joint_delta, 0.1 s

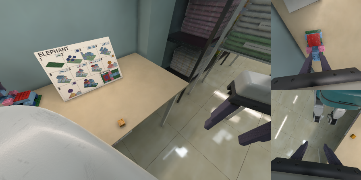R joints 107 37 -83 118 -69 99 -97, 349 -120 233, 0 0 -100, 0 100 0, 70. L joints 90 110 -85 56 -103 94 -91, 86 820 128, -14 10 -98, -60 -80 0, 30. Torso joints 295. Base. Head 30 47. Camera 139 40 504, 60 34 -73, 50 -87 0

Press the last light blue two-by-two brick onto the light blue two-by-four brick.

L503502480503510485508470 B500500500
